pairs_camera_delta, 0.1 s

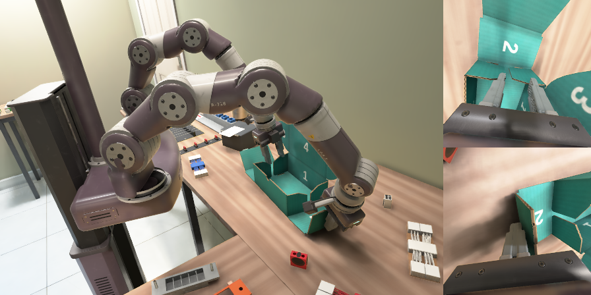R 289 204 758, 4 64 77, -38 -70 61, 0. L 187 32 1018, 31 82 48, 86 -46 23, 44. Base. Camera 1461, -13 -89 -44

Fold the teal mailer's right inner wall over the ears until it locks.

R: position x=-8 y=-32 z=-1 rotation rx=+3.6 ry=+0.9 rz=-1.8 grip=+13 | L: position x=-1 y=+13 z=+8 rotation rx=-0.3 ry=-0.6 rz=+1.2 grip=+2 | base forward=+0 left=+0 turn_left=+0.0
